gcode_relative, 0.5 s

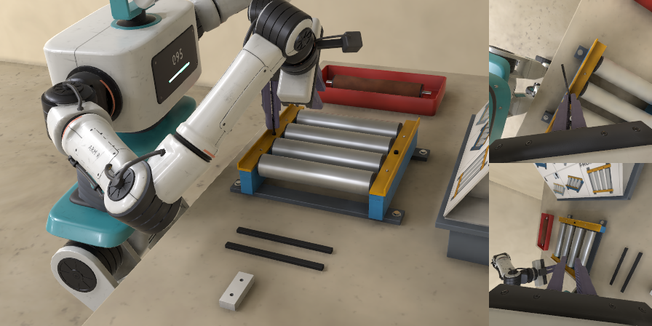R 453 -95 301, 0 71 -71, 0 -71 -71, 22. L 289 158 105, 0 1 -100, 87 49 0, 5. Base. Camera 677 -1054 755, -31 80 -51, 95 32 -8

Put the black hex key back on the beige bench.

T2 G91 G1 X-0.8 Y-0.7 Z4.0 A-0.4 B0.0 C10.7 S0.0
